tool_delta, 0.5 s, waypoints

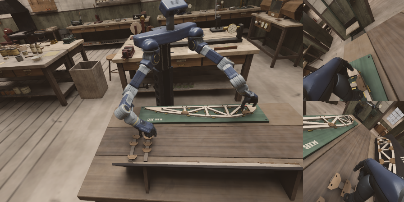R -96 736 674, 1 100 1, 100 -1 -7, 48, tips 15 4 124, 15 90 126, 6 43 74, -10 40 66, -21 39 60. L 575 717 845, 0 100 0, -98 0 -20, 43, tips 15 -7 125, 15 -86 126, 6 -44 74, -10 -40 66, -21 -39 59. Base. Camera 807, -6 58 81, 99 10 0

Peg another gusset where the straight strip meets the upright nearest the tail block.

R490490524501500500501t500500500i500500500m500500499r500500499l499500500 L500499500500500500499t499500500i500501500m500500499r500499499l500500500 B500500500
